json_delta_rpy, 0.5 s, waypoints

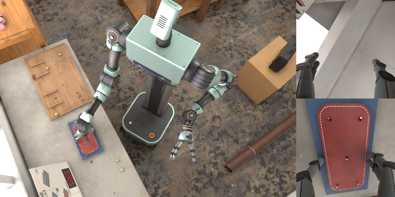R 531 -233 897, 7 -6 -100, 85 -53 9, 107, tips 0 -63 146, 12 61 147, -12 61 147. L 386 371 1171, 90 36 -23, -43 78 -45, 126, tips 0 75 145, 12 -74 147, -12 -74 147. Base. Camera 697 218 2539, -35 -13 -93, -50 86 7

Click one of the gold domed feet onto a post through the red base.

{"right": {"position": {"x": 0.1, "y": 0.3, "z": 15.5}, "thumb": {"thumb_x": 0.0, "thumb_y": 0.3, "thumb_z": 0.1}, "index": {"index_x": 0.0, "index_y": 0.4, "index_z": -0.1}, "middle": {"middle_x": 0.0, "middle_y": 0.4, "middle_z": -0.1}}, "left": {"position": {"x": -0.1, "y": -0.1, "z": 0.0}, "rotation": {"roll": 0.1, "pitch": 0.0, "yaw": 0.0}}}
